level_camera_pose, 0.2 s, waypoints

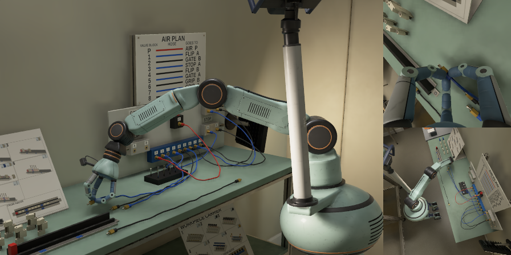R -327 617 1633, -34 85 -41, 55 53 64, 8, tips 0 -11 129, 12 5 132, -12 5 132. Base. Camera 659, 0 21 98, 100 -1 0
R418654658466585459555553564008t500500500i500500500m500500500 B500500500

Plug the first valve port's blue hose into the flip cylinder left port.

R420652662460584464562554557000t500502500i485496489m515496489
